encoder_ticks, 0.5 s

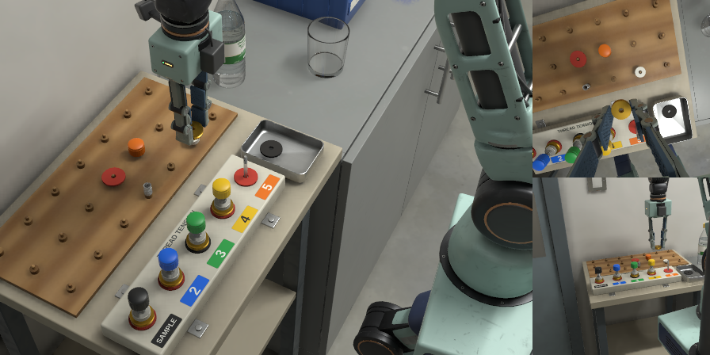R joints 1 19 -7 101 2 59 -1, 504 -51 128, 2 0 -100, -13 -99 0, 32. Torso joints 309. Camera 115 690 961, 22 -62 -76, -94 -35 1
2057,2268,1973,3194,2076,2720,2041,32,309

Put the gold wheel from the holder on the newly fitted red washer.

2064,2151,1965,3386,2063,2649,2028,25,309
